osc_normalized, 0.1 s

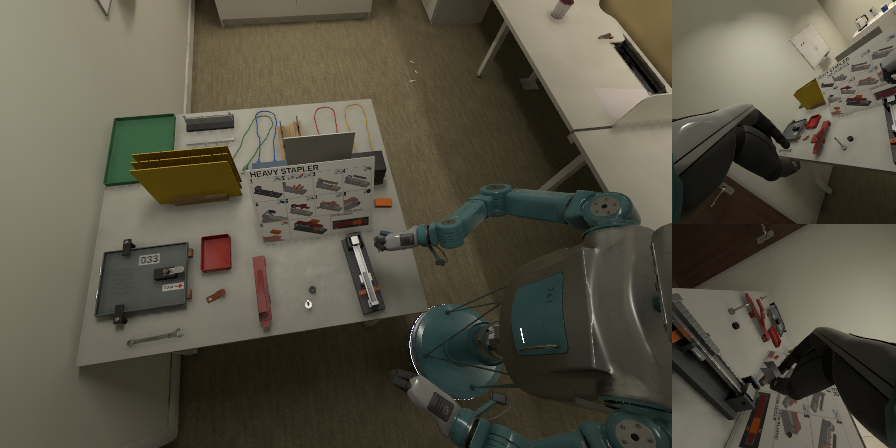R 566 -137 1026, 45 -23 -86, 83 47 31, 1, tips 15 36 124, 16 59 125, 7 45 63. L 486 244 1203, 40 -14 -91, -85 31 -42, 10, tips 15 -29 124, 15 -64 125, 6 -43 74. Base. Camera 660 269 1966, 6 -42 -91, -97 -23 5

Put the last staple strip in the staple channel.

[0.046, 0.063, -0.112, 0.000, 0.000, 0.000, 1.00, 0.000, 0.000, 0.000, 0.000, 0.000, 0.000, 0.000, 0.000, 0.000, 0.000, 0.000, 0.000, 0.000, 0.000, 0.000, 0.80, 0.000, 0.000, 0.000, 0.000, 0.000, 0.000, 0.000, 0.000, 0.000, 0.000, 0.000, 0.000]
